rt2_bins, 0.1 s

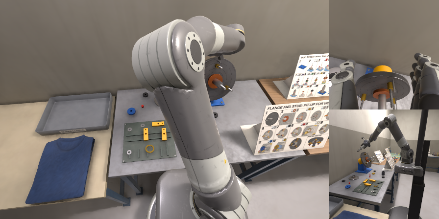R 750 -81 1241, 80 0 -60, 21 -94 28, 152, tips 0 -92 176, 30 90 178, 0 90 178, -30 90 178. Base. Head 0 54. Camera 13 157 1694, 59 0 -81, 0 -100 0

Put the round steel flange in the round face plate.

0 126 131 129 129 129 127 19 128 133 128 128 123 128 128 123 128 128 123 128 128 128 128 128 128
